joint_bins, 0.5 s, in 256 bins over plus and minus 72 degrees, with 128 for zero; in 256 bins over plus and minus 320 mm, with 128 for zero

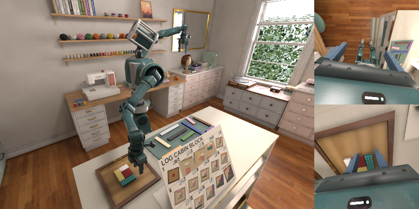R joints -55 19 95 72 -127 94 -106, -216 -646 912, -1 0 -100, 24 -97 0, 46. L joints 141 6 -132 48 -33 104 -151, 513 117 1385, 0 0 -100, 0 -100 0, 110. Torso joints 499. Base. Camera -339 -1169 1555, 36 82 -45, 91 -41 0

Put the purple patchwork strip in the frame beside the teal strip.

144 123 112 173 119 143 168 106 128 128 128 128 128 128 128 255 128 128 128 128
